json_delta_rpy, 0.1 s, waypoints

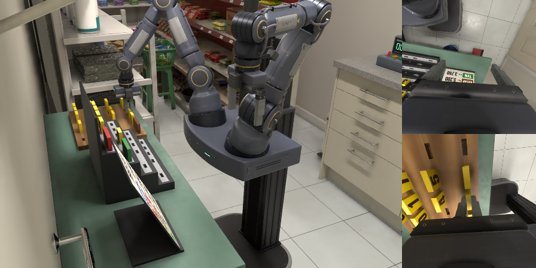R 310 -425 61, 0 0 -100, -99 10 0, 11. L 240 360 331, 0 0 -100, 0 100 0, 110. Base. Camera 788 1098 724, -44 -78 -45, -87 49 0

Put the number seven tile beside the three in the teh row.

{"right": {"position": {"x": 2.5, "y": 4.1, "z": 60.3}, "rotation": {"roll": 0.0, "pitch": -0.3, "yaw": -0.4}, "grip": 0.00}, "left": {"position": {"x": 0.0, "y": 0.1, "z": 0.0}}, "base": {"forward": -0.1, "left": -0.2, "turn_left": 0.0}}
